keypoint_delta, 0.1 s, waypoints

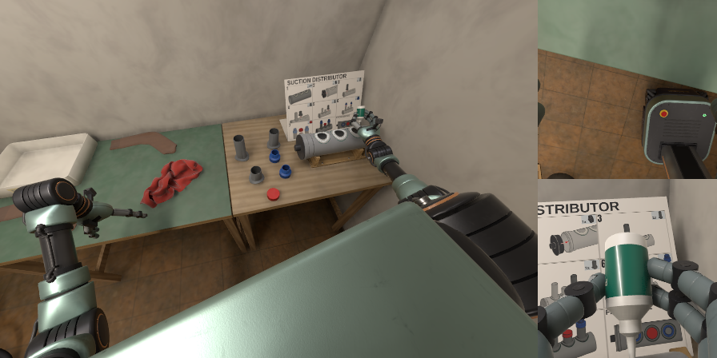R 423 525 706, -9 -8 99, 100 0 9, 26, tips 0 -22 145, 12 22 146, -12 20 146. L -511 594 212, -4 100 8, 91 0 41, 126, tips 0 75 145, 12 -74 147, -12 -74 147. Base. Head -24 56. Camera 714, 0 83 55, 100 0 0

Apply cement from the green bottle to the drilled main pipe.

R509499478513499501484499499t500528487i500473488m500478491 L499500499502499502502501502 B500500500 E501500
